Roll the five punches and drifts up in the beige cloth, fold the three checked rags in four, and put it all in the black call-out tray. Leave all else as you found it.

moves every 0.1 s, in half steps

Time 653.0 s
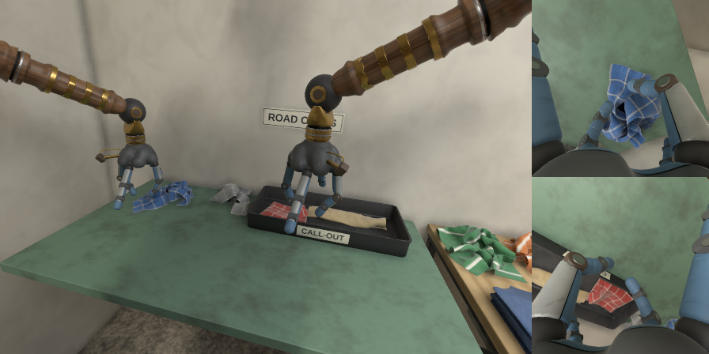C522 R530583399500600500409500542036t500472679i646500658m500527679r354500657e603458347 L393608462500600500400500504041t500531679i646500658m500469679r354500657e334491389

L504500494500474500500
L504500494500472500500t500499500m500501500
L504500494500472500500
L504500494500474500500
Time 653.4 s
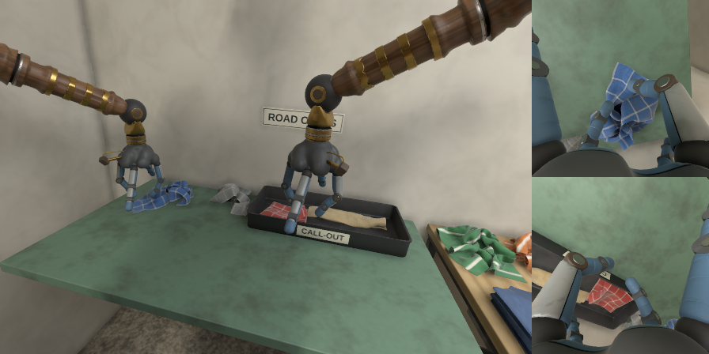C522 R530583399500600500409500542036t500472679i646500658m500527679r354500657e603458347 L394609461500600500402500482040t500530679i646500658m501470679r354500657e333493388

L502500494500480500500
L502500496500486500500
L502498498500492500500
hold
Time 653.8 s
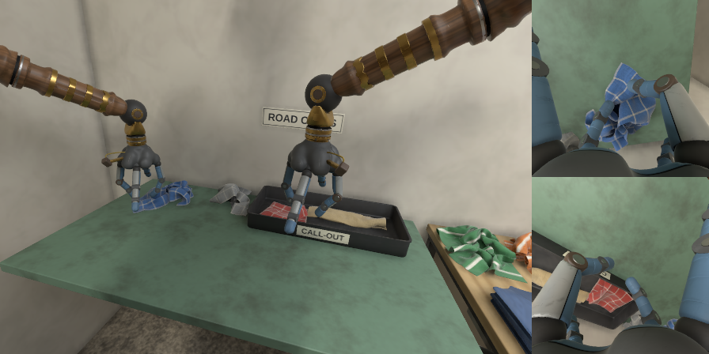C522 R530583399500600500409500542036t500472679i646500658m500527679r354500657e603458347 L394609461500600500404500473040t500530679i646500658m501470679r354500657e333494387

L500498498
Le510496509
hold
hold
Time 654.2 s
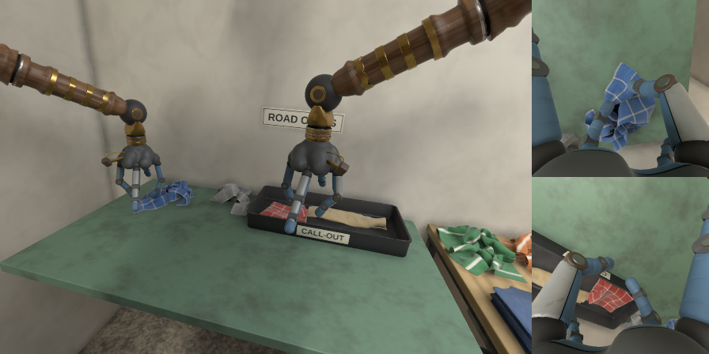C522 R530583399500600500409500542036t500472679i646500658m500527679r354500657e603458347 L394609461500600500404500473040t500530679i646500658m501470679r354500657e334493388

L502506494500494500500
L502512494500490500500
L502522494500484500500
L504528494500478502500
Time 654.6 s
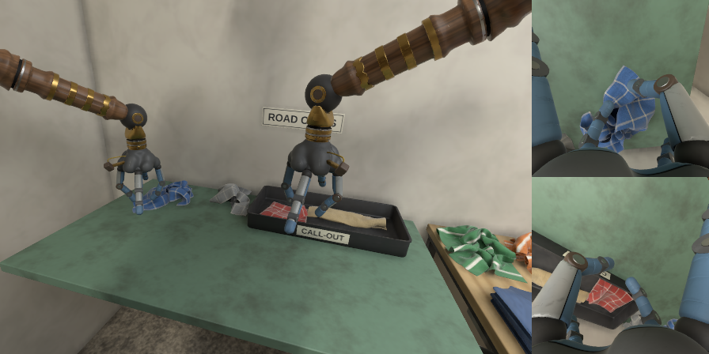C522 R530583399500600500409500542036t500472679i646500658m500527679r354500657e603458347 L394612460500600500406500466040t500530679i646500658m500470679r354500657e334495387

L504532492500474502500
L504530492502476500500
L502524494502482500500
L502516492500488500500
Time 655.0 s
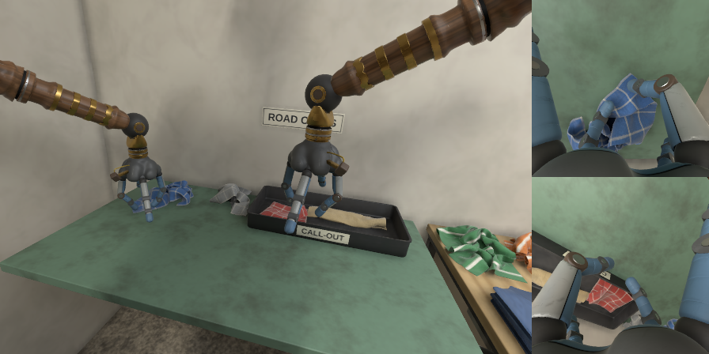C522 R530583399500600500409500542036t500472679i646500658m500527679r354500657e603458347 L395620459500600500414500449040t500530679i646500658m501470679r354500657e336501387

L502506496500494500500
hold
Lm499500500
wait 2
L500500498m499499500
L500502498
hold
Lt500501500
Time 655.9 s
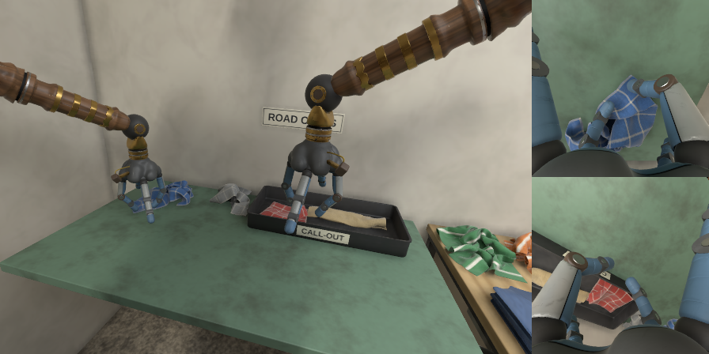C522 R530582399500600500409500542036t500472679i646500658m500527679r354500657e603458347 L395620459500600500415500448039t500529679i646500658m500471679r354500657e337502386

L500502498
hold
Lt500501500
hold
Lt500498500m500501500
L500502496t500496500m500504500
L500504496
Lt500496501m500504501
Lt500497501m500503501
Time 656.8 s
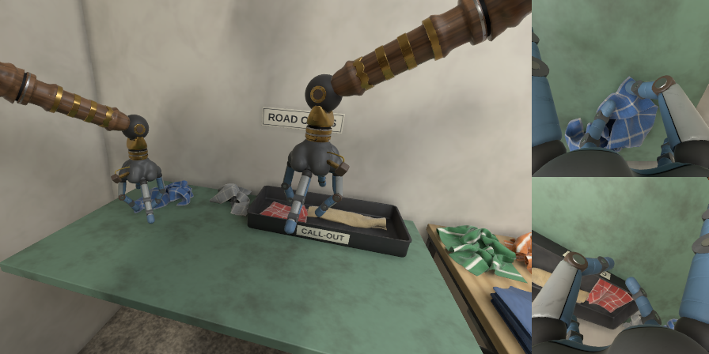C522 R530582399500600500409500542036t500472679i646500658m500527679r354500657e603458347 L395620459500600500415500448031t500525678i646500658m500475678r354500657e337502386

Lt500496501m500504501
Lt500495500m500504500
Lt500495500m500505500
Lt500495500m500504500
